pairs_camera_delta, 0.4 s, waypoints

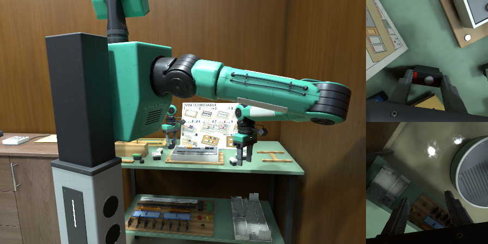R 260 164 1050, 1 98 19, -74 14 -66, 56. L -71 130 1526, 1 98 20, -72 14 -68, 44. Base. Camera 459, -2 -98 -20

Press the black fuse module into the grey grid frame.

R: rotation rx=-0.5 ry=+0.0 rz=-0.1 | L: position x=+2 y=-30 z=-8 rotation rx=-0.3 ry=-0.7 rz=-0.3 grip=-16
